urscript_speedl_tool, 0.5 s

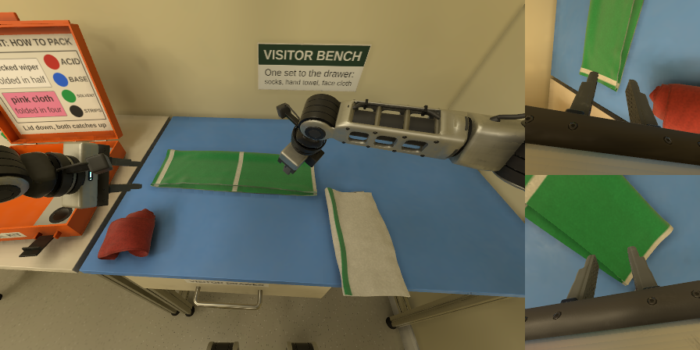R 82 391 393, -7 92 39, 68 -24 70, 40. L -284 344 310, 29 71 64, -3 67 -74, 38. Base. Head 0 48. Camera 1293, 0 74 67, 100 0 0

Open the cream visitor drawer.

speedl(in_tool([0.113, -0.073, 0.039, -0.07, -0.05, 0.70]), a=5) # right
rq_move(148) # right
speedl(in_tool([0.000, 0.000, 0.000, 0.00, 0.00, 0.00]), a=5) # left
rq_move(166) # left
set_base([0.000, 0.000, 0.000])
set_head([0.00, 0.00])
